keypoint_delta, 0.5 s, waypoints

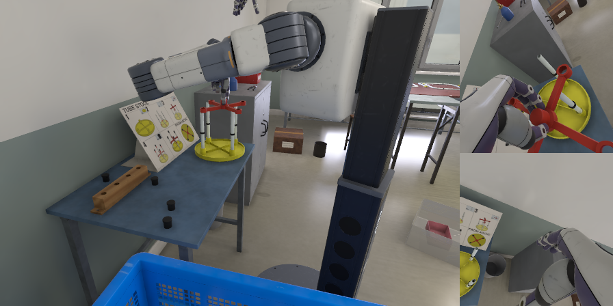R 70 -100 1302, 0 100 0, -78 0 63, 96, tips 15 -12 123, 21 106 124, 4 106 125, -13 107 122, -28 104 102. L -22 243 1078, -1 100 1, -7 0 -100, 19, tips 15 -29 124, 24 -62 125, 6 -63 125, -10 -43 56, -22 -42 51. Base. Camera 1273, 0 41 91, 100 -1 0

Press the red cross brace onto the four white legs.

R500500500 L479495609500501517496500488t503473490i498513495m499513494r500500499l500500500 B500500500
